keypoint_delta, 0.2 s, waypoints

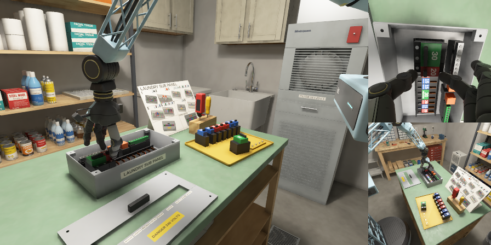R -267 317 676, -5 100 6, -74 -8 67, 44, tips 0 -38 176, 30 95 177, 0 30 175, -30 98 175. Camera 424, 0 31 95, 100 -1 0

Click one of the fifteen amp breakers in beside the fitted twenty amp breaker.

R530490520503500497497500503t500500500i500519489m500505502r500517489
